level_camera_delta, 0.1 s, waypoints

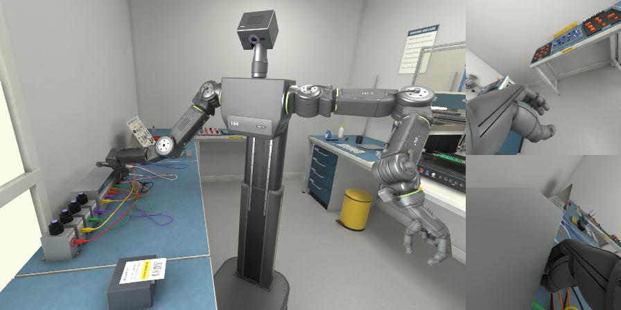R -596 535 1114, -7 100 -2, -17 0 99, 5, tips 12 30 104, 19 48 106, 5 48 105, -8 36 47, -18 35 43. L 451 362 424, -6 100 -6, -70 0 71, 26, tips 13 -20 104, 20 -59 106, 5 -59 105, -8 -34 56, -18 -33 50. Base. Camera 1394, 1 31 95, 100 -4 0

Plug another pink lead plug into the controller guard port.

R490502494500500500495t509543469i496476487m499476483r500501501l500499501 L499500499500500500500 B500500500
